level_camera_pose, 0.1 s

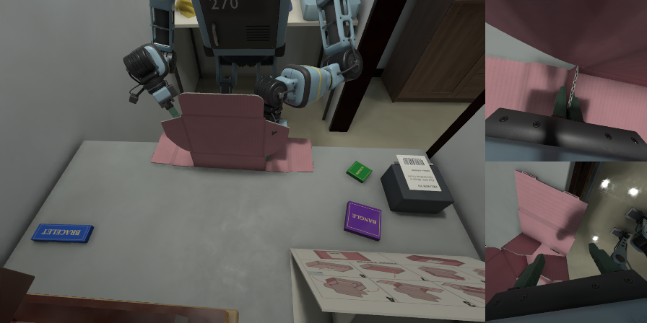R -241 551 598, 40 87 -29, -38 45 81, 84. L 49 592 462, -5 93 -35, -99 -1 12, 3. Base. Camera 1390, -3 80 60, 100 4 0
R440638399540587471462545581084 L512648366495593465401499512003 B500500500

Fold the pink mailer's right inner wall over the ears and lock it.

R435639404542584467476546586084 L512651367495594466401499512000
